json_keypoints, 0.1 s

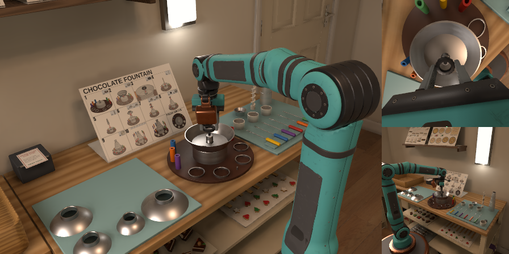R 508 -226 133, 0 1 -100, -87 -50 0, 44. Camera -136 676 729, 56 -69 -47, -79 -61 -5
{"arm": {"points": [508.3, -226.3, 253.2, 535.9, -209.7, 133.3, 480.7, -241.5, 133.1]}}

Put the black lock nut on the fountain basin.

{"arm": {"points": [508.2, -226.5, 248.0, 531.6, -212.4, 128.1, 484.8, -239.3, 128.0]}}
